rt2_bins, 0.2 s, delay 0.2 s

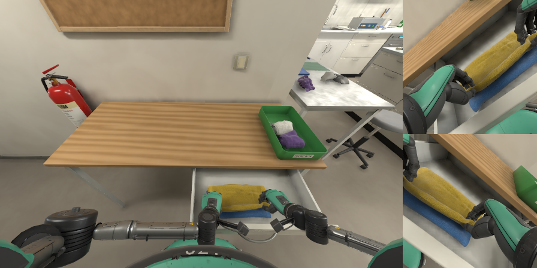R 289 -272 744, 4 11 -99, 99 15 6, 3, tips 17 40 123, 20 59 126, 5 57 124, -13 52 122, -27 54 109. L 280 -69 745, 3 -12 -99, -99 15 -5, 3, tips 17 -40 123, 22 -58 125, 4 -58 126, -12 -52 122, -28 -54 109. Base. Head 0 43. Camera 104 0 1384, 70 0 -72, 0 -100 0

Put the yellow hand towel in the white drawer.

0 128 128 128 128 128 128 255 128 128 128 128 128 128 128 128 128 128 128 128 128 128 128 128 128 127 128 128 128 255 128 128 128 128 128 128 128 128 128 128 128 128 128 128 128 128 128 128 128 128
